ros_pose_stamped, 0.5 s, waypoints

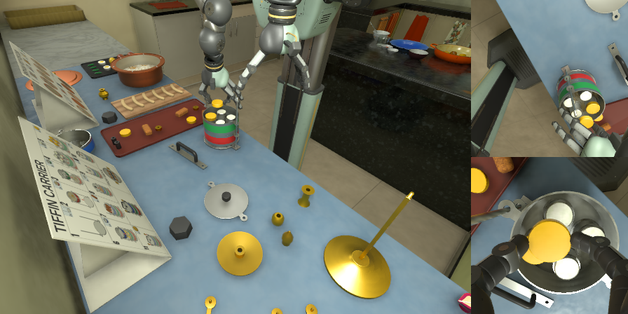R 422 -17 1018, -20 -17 -96, -64 76 -1, 38, tips 0 -29 145, 23 87 141, 0 27 146, -23 87 140. L 449 245 1181, -1 0 -100, 83 -56 0, 126, tips 0 85 139, 23 -84 140, 0 -84 140, -23 -84 140. Base. Camera 937 600 1456, -53 -53 -67, -72 69 2
right_pose: {position: {x: 0.4220, y: -0.0173, z: 1.0183}, orientation: {x: 0.339, y: -0.931, z: 0.048, w: 0.123}}
right_gripper: {position: 0.0379}
right_thumb: {thumb_x: 0.0000, thumb_y: -0.0286, thumb_z: 0.1448}
right_index: {index_x: 0.0230, index_y: 0.0870, index_z: 0.1406}
right_middle: {middle_x: 0.0000, middle_y: 0.0270, middle_z: 0.1462}
right_ring: {ring_x: -0.0230, ring_y: 0.0872, ring_z: 0.1403}
left_pose: {position: {x: 0.4494, y: 0.2445, z: 1.1812}, orientation: {x: -0.882, y: -0.471, z: 0.003, w: 0.000}}
left_gripper: {position: 0.1261}
left_thumb: {thumb_x: 0.0000, thumb_y: 0.0855, thumb_z: 0.1387}
left_index: {index_x: 0.0230, index_y: -0.0839, index_z: 0.1404}
left_middle: {middle_x: 0.0000, middle_y: -0.0837, middle_z: 0.1403}
left_ring: {ring_x: -0.0230, ring_y: -0.0844, ring_z: 0.1402}
base: {forward: 0.0000, left: 0.0000, turn_left: 0.000}

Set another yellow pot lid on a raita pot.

right_pose: {position: {x: 0.4210, y: -0.0180, z: 1.0107}, orientation: {x: 0.341, y: -0.931, z: 0.048, w: 0.122}}
right_gripper: {position: 0.0232}
right_thumb: {thumb_x: 0.0000, thumb_y: -0.0246, thumb_z: 0.1438}
right_index: {index_x: 0.0230, index_y: 0.0899, index_z: 0.1386}
right_middle: {middle_x: 0.0000, middle_y: 0.0220, middle_z: 0.1452}
right_ring: {ring_x: -0.0230, ring_y: 0.0892, ring_z: 0.1393}
left_pose: {position: {x: 0.4487, y: 0.2447, z: 1.1815}, orientation: {x: -0.882, y: -0.471, z: 0.003, w: 0.000}}
left_thumb: {thumb_x: 0.0000, thumb_y: 0.0857, thumb_z: 0.1381}
left_index: {index_x: 0.0230, index_y: -0.0847, index_z: 0.1403}
left_middle: {middle_x: 0.0000, middle_y: -0.0838, middle_z: 0.1403}
left_ring: {ring_x: -0.0230, ring_y: -0.0845, ring_z: 0.1401}
